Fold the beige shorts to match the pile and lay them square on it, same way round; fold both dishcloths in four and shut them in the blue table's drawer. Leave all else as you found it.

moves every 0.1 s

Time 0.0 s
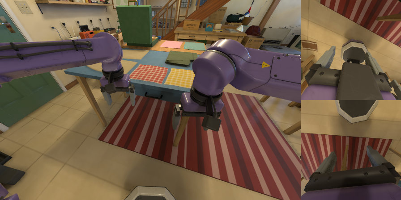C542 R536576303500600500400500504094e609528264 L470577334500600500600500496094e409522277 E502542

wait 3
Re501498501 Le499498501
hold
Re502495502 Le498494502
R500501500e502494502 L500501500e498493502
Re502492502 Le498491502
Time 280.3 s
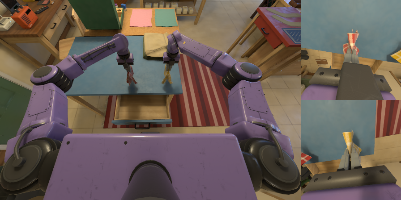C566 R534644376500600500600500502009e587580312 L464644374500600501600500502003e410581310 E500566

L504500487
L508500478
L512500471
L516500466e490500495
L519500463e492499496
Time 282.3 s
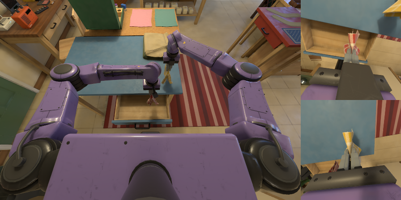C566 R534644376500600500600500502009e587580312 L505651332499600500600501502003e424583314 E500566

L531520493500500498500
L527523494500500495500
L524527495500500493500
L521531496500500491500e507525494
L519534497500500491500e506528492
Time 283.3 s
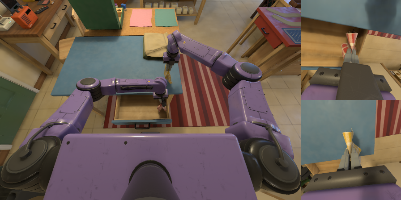C566 R534644376500600500600500502009e587580312 L523675329516599500599484501003e435601311 E500566

hold
L500501500
hold
hold
hold
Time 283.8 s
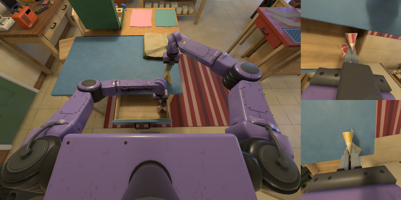C566 R534644376500600500600500502009e587580312 L523677329517599500599483501003e435602310 E500566

hold
hold
hold
hold
L498501500500500499500
L495503500500500498500
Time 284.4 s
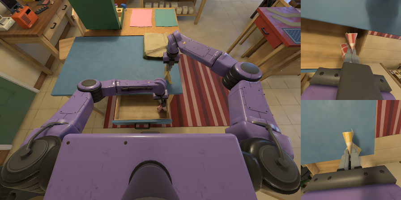C566 R534644376500600500600500502009e587580312 L523677329517599500599483501003e434602310 E500566

L490505500500500496500
L487506499500500494500
L485508499501500493500
L484509499501500493500
L484510499500500493500
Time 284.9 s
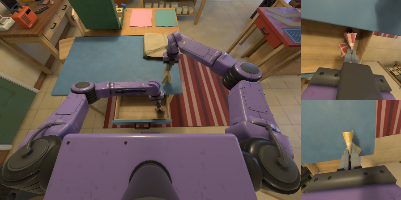C566 R534644376500600500600500502009e587580312 L518679329525597501597475501003e426604308 E500566

L484510500500500492500e475509488
L485510500500500492500e475510487
L485510500500500492500e476509486
L486509500500500492500e478507487
L486509499500500492500
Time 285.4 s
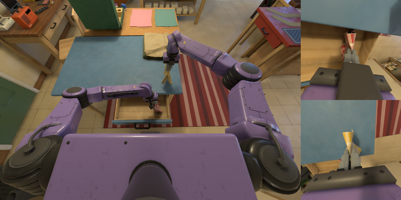C566 R534644376500600500600500502009e587580312 L511684329536593500593464501003e416607303 E500566

L487510500500500492500
L488510499500500492500
L489510500500500492500
L488510499501500492500
L488510500501500492500
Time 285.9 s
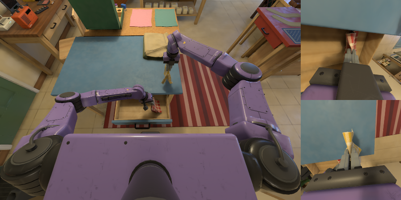C566 R534644376500600500600500502009e587580312 L506688329546589500589454501003e409609298 E500566

L488510499500500492500
L489509500500500492500
L488510500500499492500
L487510500500499492500
L486510500500500492500e488507485
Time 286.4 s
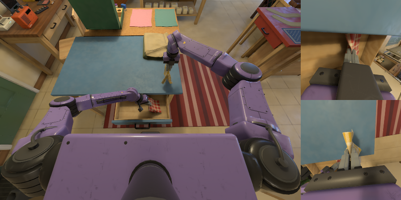C566 R534644376500600500600500502009e587580312 L501692329556583501583444501003e403611293 E500566

L486509499501500492500
L486509499501500492500
L485509499501500492500
L485510500500500492500
L485510500500500492500
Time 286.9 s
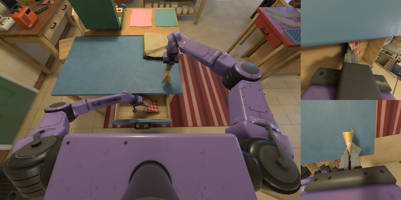C566 R534643376500600500600500502009e587580312 L495696328565576501576435501003e398613287 E500566

L485510500500500492500
L485509499500500492500
L486508499500500493500
L489506499500500494500
L491504500500500496500
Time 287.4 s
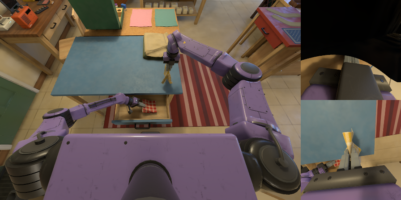C566 R534643376500600500600500502009e587580312 L489700328573568501568427501003e396617281 E500566

L495502500
hold
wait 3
L499501500500500500510
L498502499500500500507
hold
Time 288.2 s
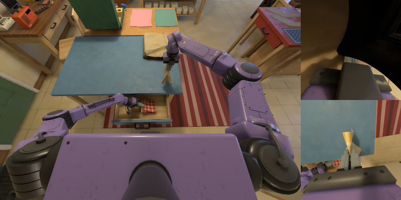C566 R534644376500600500600500502009e587580312 L487701328574567501567426501003e396617279 E500566

L498501499500500500512
L498500500
L497499500
L496498500500500501500
L494497500500500502504
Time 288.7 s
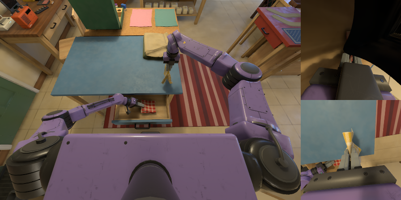C566 R534644376500600500600500502009e587580312 L486701328574567501567426501015e395617279 E500566

L491496499500500504500
L487495499500500505500e491491499
L484494499500500506500
L484493499500500506500
L485492499500500507500
